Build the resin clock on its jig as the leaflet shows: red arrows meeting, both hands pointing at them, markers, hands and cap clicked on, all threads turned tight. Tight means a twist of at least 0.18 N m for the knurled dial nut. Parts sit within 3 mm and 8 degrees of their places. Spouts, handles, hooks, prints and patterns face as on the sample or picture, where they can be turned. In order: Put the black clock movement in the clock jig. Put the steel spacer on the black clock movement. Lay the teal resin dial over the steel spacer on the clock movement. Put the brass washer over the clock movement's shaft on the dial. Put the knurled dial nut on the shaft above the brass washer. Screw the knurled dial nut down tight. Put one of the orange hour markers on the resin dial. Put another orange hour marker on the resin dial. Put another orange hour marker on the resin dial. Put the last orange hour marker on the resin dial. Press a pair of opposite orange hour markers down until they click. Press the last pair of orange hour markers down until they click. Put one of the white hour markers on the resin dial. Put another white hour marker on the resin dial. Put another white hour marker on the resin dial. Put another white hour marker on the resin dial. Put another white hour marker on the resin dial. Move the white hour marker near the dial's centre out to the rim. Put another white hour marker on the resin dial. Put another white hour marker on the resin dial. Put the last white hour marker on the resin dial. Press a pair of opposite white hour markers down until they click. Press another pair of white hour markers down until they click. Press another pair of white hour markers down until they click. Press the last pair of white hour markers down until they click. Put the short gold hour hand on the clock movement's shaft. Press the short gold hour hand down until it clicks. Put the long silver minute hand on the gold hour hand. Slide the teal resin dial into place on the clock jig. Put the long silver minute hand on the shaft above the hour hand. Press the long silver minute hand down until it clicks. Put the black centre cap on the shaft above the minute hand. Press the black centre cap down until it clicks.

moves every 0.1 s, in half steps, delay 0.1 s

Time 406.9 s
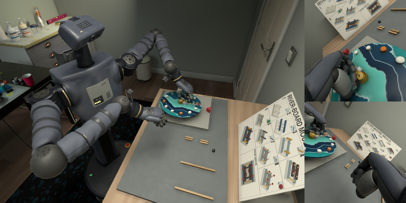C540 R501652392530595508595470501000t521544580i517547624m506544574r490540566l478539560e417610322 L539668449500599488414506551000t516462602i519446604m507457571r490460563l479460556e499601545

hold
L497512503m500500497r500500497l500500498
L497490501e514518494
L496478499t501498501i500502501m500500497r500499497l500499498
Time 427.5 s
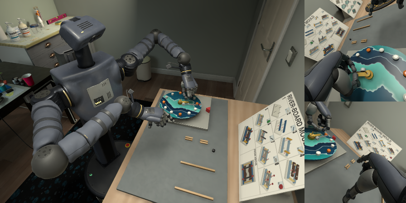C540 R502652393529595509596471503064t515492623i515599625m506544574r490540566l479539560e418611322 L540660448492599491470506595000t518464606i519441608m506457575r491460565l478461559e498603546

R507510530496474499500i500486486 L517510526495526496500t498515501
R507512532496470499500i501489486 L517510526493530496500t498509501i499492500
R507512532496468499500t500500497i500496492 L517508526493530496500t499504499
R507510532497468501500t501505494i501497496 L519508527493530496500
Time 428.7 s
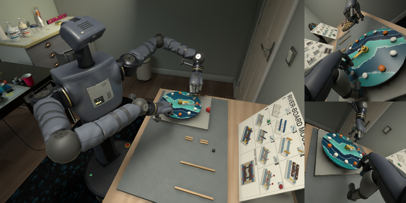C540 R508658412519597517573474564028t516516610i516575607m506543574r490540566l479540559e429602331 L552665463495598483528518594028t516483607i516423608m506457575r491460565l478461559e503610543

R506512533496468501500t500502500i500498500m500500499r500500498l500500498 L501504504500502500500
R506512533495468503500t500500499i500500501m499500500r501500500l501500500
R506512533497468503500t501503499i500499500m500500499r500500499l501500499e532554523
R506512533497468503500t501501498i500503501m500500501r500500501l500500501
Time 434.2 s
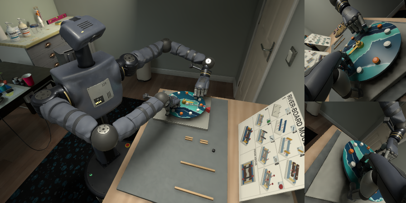C540 R517672435511599510546486587028t516517607i516576607m506544574r490540566l478539560e448622351 L561671460496598481547518586027t516482606i516423608m506457575r491460565l478461559e514615535

R502504507 L489506494
R502502507
Lt502499497
hold
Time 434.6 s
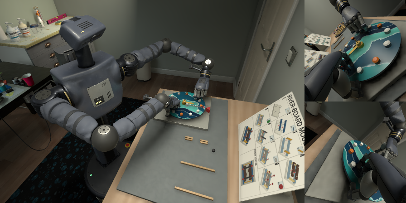C540 R517673436511599510546485587028t516517607i516576607m506544574r490540566l478539560e448622351 L561673460496598481547518586027t516482606i516423608m506457575r491460565l478461559e514615535

hold
R499498508498500499500 L488500492498502499500
R498498508500502500500e503514505 L490498491497504501500
R496498507501502498500i500501501e499526502 L492498493
R494496504503502499500e496530499 L495498496497502503500
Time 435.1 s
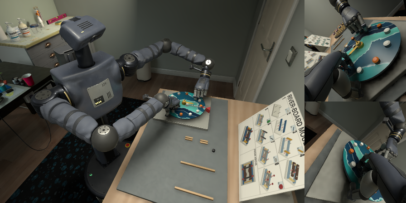C540 R517673436512599510548485587028t516517606i516577607m506544574r490540566l478539560e448624351 L561673460495598480549519585028t517482606i516423608m506457575r491460565l478461559e514615535

R493496502503500497500i499500501e494520494 L498496499495500503500
R492496499503500497500t497503497 L500494500495500503500
R490492499503498499500 L500490500
R490486499t500501499i500501500 L500488500497500501500t500501498
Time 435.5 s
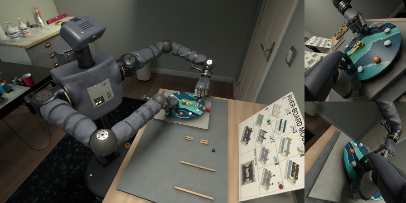C540 R516672436514598513548482586026t513520605i516578608m506544574r490540566l478539560e447626349 L561672460493597478549523584026t518481606i516423608m506457575r491460565l478461559e515616534

R492482498500500500500t502500500i500498499m500500499r500500499l501500499 L501482503t499502500
R494476500t503502501i500496499m500500497r500500497l501500497 L501476504t498503501
R496472501t503503501i501493498 L499472504t498503501
R496470501t501496501i500501500m500500501r500500501l500500501 L499470502
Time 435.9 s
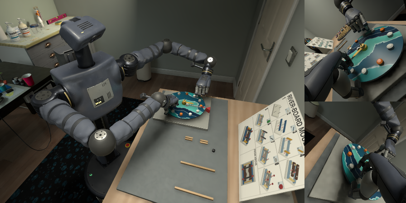C540 R515667435514598513547482586021t516523605i516574607m506544572r490540563l479539557e446623348 L562667460493597477549524584027t517482606i516423608m506457575r491460565l478461559e515615535

R496480499l500500502 L499480502
hold
hold
hold
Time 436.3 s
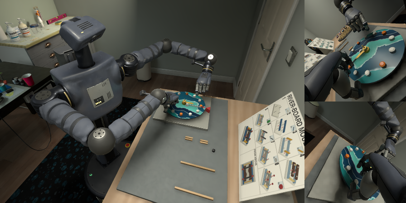C540 R515664435514598513547482586027t516518606i516577607m506544574r490540566l479539559e446622348 L562664460493597477549523584028t516482606i516423608m506457575r491460565l478461559e514615535

R493490489 L493502489502498501500t500496500i500504500
R486476470499502502500 L488502477506494502500t501488500i501512500
R475466440499504504500 L483500463511490504500i501512500
R469466414496506505500e453482443 L481500454515486505500i501512500
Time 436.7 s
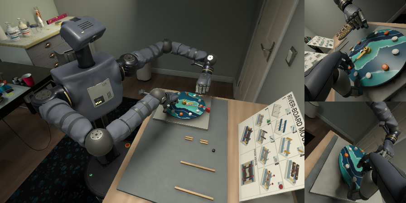C540 R514661431513598513548483586027t516518606i516577607m506544574r490540566l479539559e445621345 L561664457492598480546522586017t517475606i517431608m506457575r491460565l478461559e515615534

R465466400494506506500e444478438 L478502451518484504500i501505500
R464468398494508506500e443484442 L478504451520484504500t501497500i501505500
R465470400496508507500e441490447 L478504451520484504500t500497500i500501500e523512476
R465470400495508509500e441490454 L481506454518486504500t500503499i501505498m500499499e530512466
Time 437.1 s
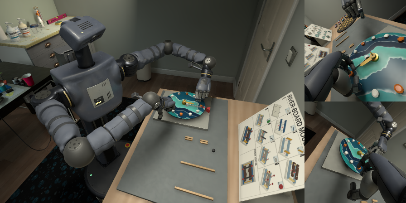C540 R505653407509599508554488583027t516518606i516577607m506544574r490540566l479539559e430615330 L556665446490599494534509594006t518468607i518439608m506457574r491460565l478461559e519617530

R465470399493506508500e440492458 L483510461512490502500t500501500i500501500m500499500
R465470399493506508500e444486465 L488510473506494502500i500501500
R465472399493508508500 L492508487t500496499i500502499m500500499r500500499l501500499
R465470400494508506500 Lt500497500i499500500m501500500r500500501l501500501
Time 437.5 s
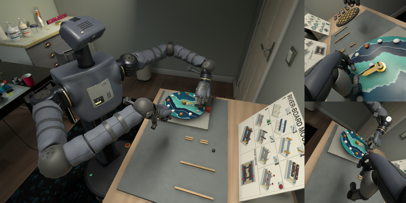C540 R499647387504600505558494581027t516518606i516577607m506544574r490540566l479539559e420612323 L554666440489599499529504596007t518469606i518440608m506456574r491460565l478461559e521618527

R465468400494506506500 L497500501501500498500t500498499i500502499r499500500l501500500
R465472405494506506500 Lt500498501i500499501m500500501r500500501l500500501
R472480424e466492487 Lt500499499i500502499
R481486450 Lt500499501i500499501
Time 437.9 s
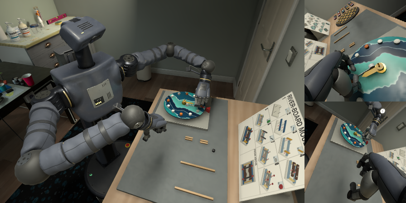C540 R492641366500600501562499578027t516518606i516577607m506544574r490540566l479539559e408610318 L554666439490599500529503596003t518466606i518441608m506456574r490460566l479461559e521619527

R491494476 Li500499500
hold
hold
hold
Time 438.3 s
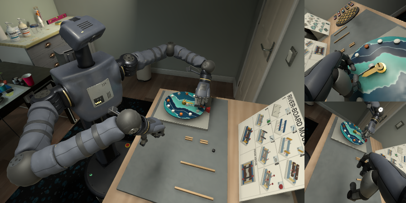C540 R490639361500600500562500578027t516518606i516577607m506544574r490540566l479539559e404609316 L554666439489599500529503596003t518466607i518440608m506456574r491460566l479461560e521618527

L494510504
L494520506
L494522504
L497520501499500502500
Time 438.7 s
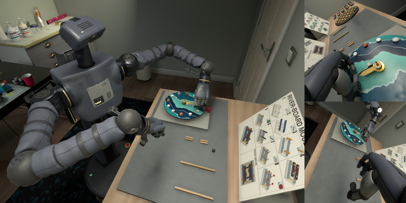C540 R490639361500600500562500578027t516518606i516577607m506544574r490540566l479539559e404609316 L553669440489599500529503596003t518466607i518440608m506456574r491460566l479461560e521618528

L497518501
L497516501
hold
hold
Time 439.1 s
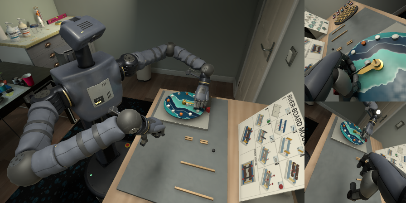C540 R491639361500600500562500578027t516518606i516577607m506544574r490540566l479539559e404609316 L553672440489599500529504596003t518466607i518440608m506456574r491460566l479461560e521619527

Lt500496500i500504501
hold
Lt500496500i501505500
Li501506499
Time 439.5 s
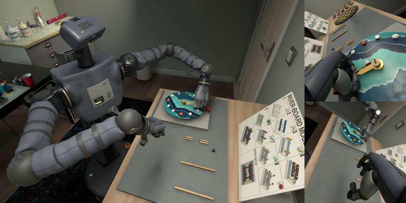C540 R491639361500600500562500578027t516518606i516577607m506544574r490540566l479539559e404609316 L553672440489599500529504596000t518462607i519444609m506456574r491460566l479461560e521619527

hold
Lt500497500
Lt500499499i500501499
Lt500497497i500503497m500500498r499500498l500500498
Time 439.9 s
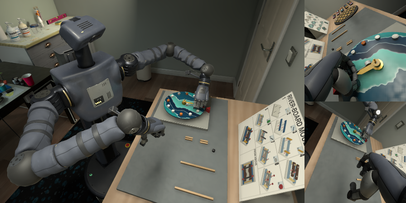C540 R490639361500600500562500578027t516518606i516577607m506544574r490540566l479539559e404609316 L553672440489599500529504596000t518461607i519447608m506456574r491460566l479461560e521619527

Lt501495496i501505496m500500497r500500497
Lm500500497l501500497
L497502501i501505498m500500497r500500497
Lm500500497r500500497l501499498
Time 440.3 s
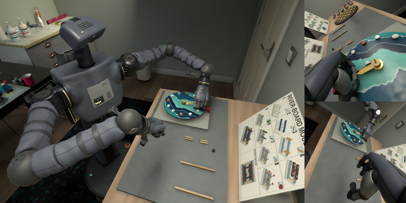C540 R491639361500600500562500578027t516518606i516577607m506544574r490540566l479539559e404609316 L553672440489599500529504596000t518460605i519448607m506456571r490460563l479461557e521619527

Lm500500497l500500498
Lt500495498m500500497r500500497l500500498
hold
Lm500500497r500499497l500499498
L497500501
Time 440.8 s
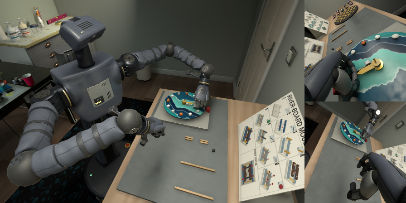C540 R491639361500600500562500578027t516518606i516577607m506544574r490540566l479539559e404609316 L553672440489599500529504596000t518460606i519448607m506456567r491460560l479460554e521619527

L498494499i501506497m500500497l500499498
L498488499m500499498r499499498l500499498
L499484497
L499482497
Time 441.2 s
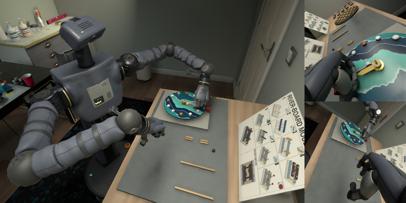C540 R491639361500600500562500578027t516518606i516577607m506544574r490540566l479539559e404609316 L553671440489599500529504596000t518460606i519449607m506456564r490459557l478459552e521619527

L499482497i501505497m500499499r500498499
L498484499
hold
L497498501
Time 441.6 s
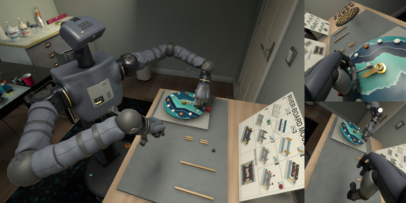C540 R491639361500600500562500578027t516518606i516577607m506544574r490540566l479539559e404609316 L553667439489599500529504596000t517460606i520449607m506455563r490457556l478459551e521618527

hold
hold
L489498488
L479496472
L465496453
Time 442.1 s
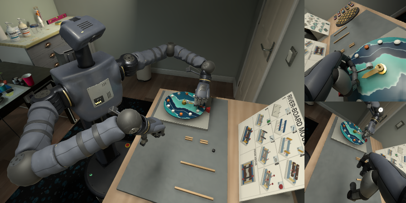C540 R491639361500600500562500578027t516518606i516577607m506544574r490540566l479539559e404609316 L552666437489599500529504596000t517460606i520449607m506454563r490457556l478459551e522619526

L454498439498498499500
L449500431496498501500
L449502431496496501500
L451504432e530508453
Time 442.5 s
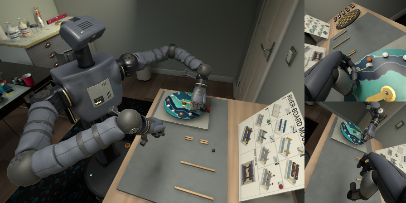C540 R490639361500600500562500578027t516518606i516577607m506544574r490540566l479539559e404609316 L543666424488599498528505596000t517460606i520449607m506454562r490457556l478459551e526621520

L451502432497498501500
L449500431
L448502433496498501500
L448504433496498501500
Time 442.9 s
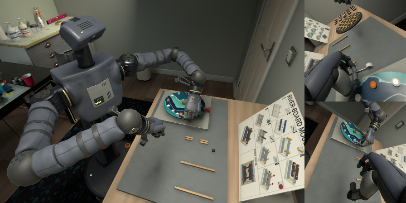C540 R490639361500600500562500578027t516518606i516577607m506544574r490540566l479539559e404609316 L532666409488599497526506596000t517460606i520449607m506454562r490457556l478459551e531623511

L450508433
L452516434497498501500
L453526437496496501500
L460544447e515520442
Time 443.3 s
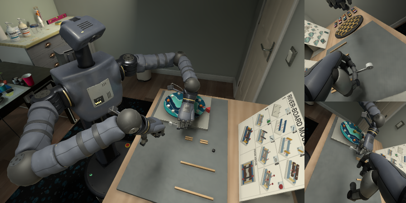C540 R490639361500600500562500578027t516518606i516577607m506544574r490540566l479539559e404609316 L522669394487599495525509596000t517460606i520449607m506454562r490457556l478459551e535626499

L469558460e510524451
L480556477e505524466
L489546488497498501500e501522477
L495532496t502495498
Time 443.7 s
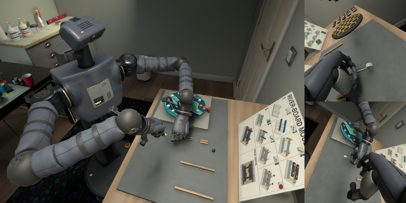C540 R491639361500600500562500578027t516518606i516577607m506544574r490540566l479539559e404609316 L517679386487599493524510597000t517460606i520449607m506454562r490457556l478459551e536630493

L496522501t501496498i500504497
L497510501t500499499i500501499
Lt499501500i500499500
Lt500502500i500498500
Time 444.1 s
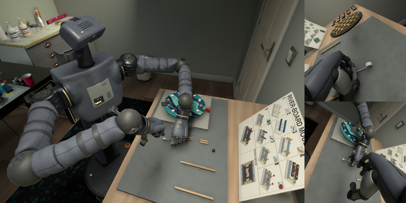C540 R490639361500600500562500578027t516518606i516577607m506544574r490540566l479539559e404609316 L516683386486599493523510597000t518461606i519448607m506454562r490457556l478459551e536631493

Lt500503500i500497500
Lt500504501i500496500
Lt500512500i499487500m500501505r500502504l500500503
Lt499516501i498482500m500501506r500501504l500501503
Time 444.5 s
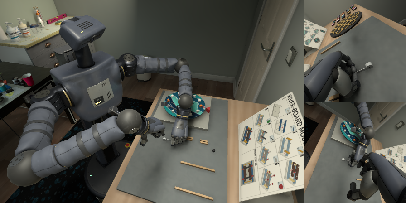C540 R490639361500600500562500578027t516518606i516577607m506544574r490540566l479539559e404609316 L516683386486599493523511597000t517464606i519444608m506455563r490457556l478459551e536631493

Lt499517501i498485500m500500506r500502507l501502506
Lt499514500i498492500m500500506l500501503
Lt499511500m500501505r500500504l500500503
Lm500501504r500500502l500500502
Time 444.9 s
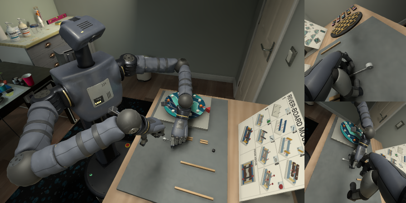C540 R490639361500600500562500578027t516518606i516577607m506544574r490540566l479539559e404609316 L516683386486599492523511597025t516481606i517427608m506456571r490460563l478460557e536631493

Lt501506499r500500502
Lm500500501
L499504504r500500502l500500501
L499494504500502500500t501503499
L496482505t501502498
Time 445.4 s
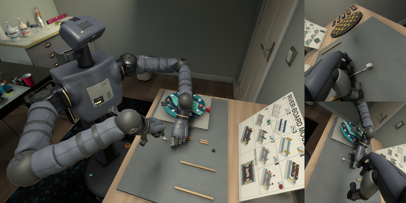C540 R490639361500600500562500578027t516518606i516577607m506544574r490540566l479539559e404609316 L516682386487599493523510597028t517485607i516427608m506456574r490459566l478460559e536631492

R497500501 L486476510503508497500t500498499l501501501
L474482515508514496500t500495499
L465492516509516497500
L465498518509516497500
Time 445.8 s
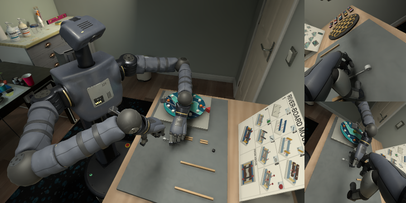C540 R490639361500600500562500578027t516518606i516577607m506544574r490540566l479539559e404609316 L514679388488599496529507595027t517483607i516427608m506456574r490459566l479461560e537629492

L466500521508516496500t499499500
L469502517508514496500
L480502510505508497500
hold
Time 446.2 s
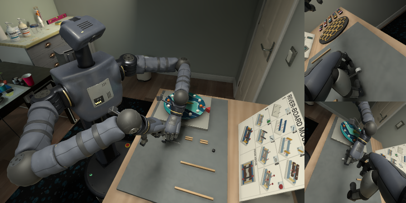C540 R490639361500600500562500578027t516518606i516577607m506544574r490540566l479539559e404609316 L508678392491599503540501592024t516480606i516427608m506456574r490459567l479461560e537629491

hold
hold
L496506505
L496512507
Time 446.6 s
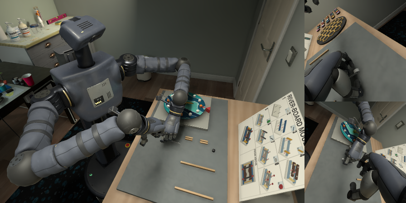C540 R490639361500600500562500578027t516518606i516577607m506544574r490540566l479539559e404609316 L507679392491599504541500591024t516480606i516427608m506456574r490459567l479461560e537629490

L497512510500498500500
L501510511
L501506511499498502500
L501502511
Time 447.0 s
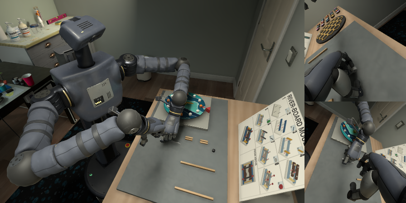C540 R490639361500600500562500578027t516518606i516577607m506544574r490540566l479539559e404609316 L507680394490599504540500592024t516480606i516427608m506456574r490459567l479461560e537629493

L503500511
L503502511
L501502509
L501502509500498500500
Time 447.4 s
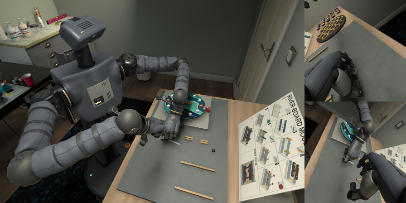C540 R490639361500600500562500578027t516518606i516577607m506544574r490540566l479539559e404609316 L508680396490599504539500592024t516480606i516427608m506456574r490459567l479461560e536629495

hold
L497500503t501497500i501504500
L497494497t501496500i501505500
L496488492
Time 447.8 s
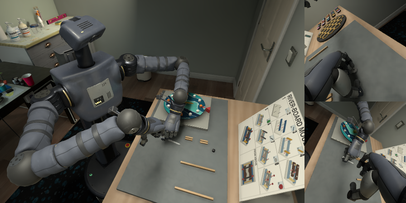C540 R490639361500600500562500578027t516518606i516577607m506544574r490540566l479539559e404609316 L508680396490599504539500592020t517478606i517430608m506456574r490459567l479461560e536629495

L496488486t500501500i500501500
L495492484t500498499i500502499m500500499r500500498l500500499
L495496488t500500501i500501500m500500501r500500499
Lt500499500i500503500m500500499
